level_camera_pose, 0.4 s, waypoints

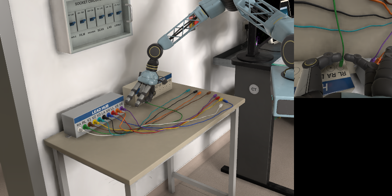R -58 766 1786, -26 95 -16, -50 -28 -82, 5, tips 0 -15 158, 30 124 158, 0 13 160, -30 123 158. Base. Camera 799, -2 38 92, 100 6 0
R485692696474595484450472418005t500500500i500500500m500500500r500500500 B500500500

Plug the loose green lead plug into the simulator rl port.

R485691697474595484450472418000t500502500m500492499r500501499
